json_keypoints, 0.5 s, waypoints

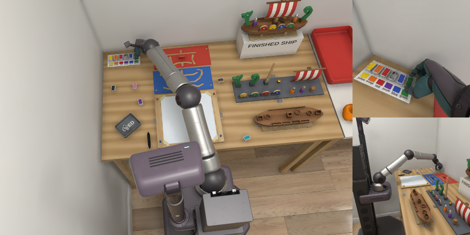R 782 291 26, 0 39 -92, 100 -1 0, 14, tips 16 27 125, 16 67 125, 7 45 63, -10 43 56, -22 42 51. Base. Camera -203 138 1283, 42 -2 -91, -11 -99 -3
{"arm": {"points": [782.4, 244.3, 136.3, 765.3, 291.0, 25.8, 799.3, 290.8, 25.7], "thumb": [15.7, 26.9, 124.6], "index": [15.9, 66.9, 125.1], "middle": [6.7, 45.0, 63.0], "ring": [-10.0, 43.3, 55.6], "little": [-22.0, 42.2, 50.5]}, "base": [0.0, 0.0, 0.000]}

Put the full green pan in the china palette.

{"arm": {"points": [782.5, 244.2, 132.6, 765.5, 291.0, 22.1, 799.3, 290.8, 21.9], "thumb": [15.6, 25.9, 124.6], "index": [15.9, 67.6, 125.1], "middle": [6.8, 45.1, 63.0], "ring": [-10.1, 43.6, 55.4], "little": [-21.6, 42.2, 50.4]}, "base": [-0.1, 0.0, 0.000]}
